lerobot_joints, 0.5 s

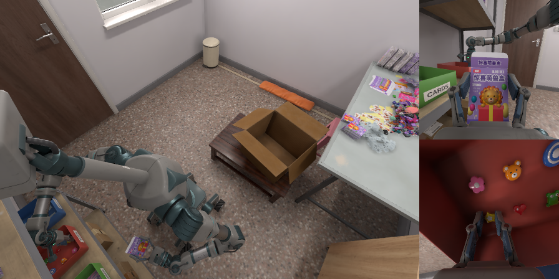R joints 96 51 -91 95 -100 79 -27, 570 -281 585, 0 0 -100, 95 -31 0, 24. L joints -7 33 -16 126 -46 45 -109, 326 60 676, 29 -92 27, -95 -30 1, 71. Torso joints 110. Base. Camera 121 370 1682, -43 -36 -83, -63 77 -1
{"right_j1.pos": 96.3, "right_j2.pos": 50.8, "right_j3.pos": -90.9, "right_j4.pos": 94.7, "right_j5.pos": -100.3, "right_j6.pos": 78.7, "right_j7.pos": -27.1, "right_grip.pos": 25, "left_j1.pos": -7.1, "left_j2.pos": 33.1, "left_j3.pos": -16.2, "left_j4.pos": 126.0, "left_j5.pos": -45.9, "left_j6.pos": 44.6, "left_j7.pos": -109.0, "left_grip.pos": 74, "t1.pos": 109.6, "forward.pos": 0.0, "left.pos": 0.0, "turn_left.pos": 0.0}

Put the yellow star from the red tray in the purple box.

{"right_j1.pos": 97.1, "right_j2.pos": 51.2, "right_j3.pos": -90.4, "right_j4.pos": 95.5, "right_j5.pos": -99.7, "right_j6.pos": 79.9, "right_j7.pos": -27.0, "right_grip.pos": 21, "left_j1.pos": -6.4, "left_j2.pos": 32.9, "left_j3.pos": -17.3, "left_j4.pos": 126.5, "left_j5.pos": -46.8, "left_j6.pos": 43.5, "left_j7.pos": -108.3, "left_grip.pos": 69, "t1.pos": 109.6, "forward.pos": 0.0, "left.pos": -0.1, "turn_left.pos": 0.0}
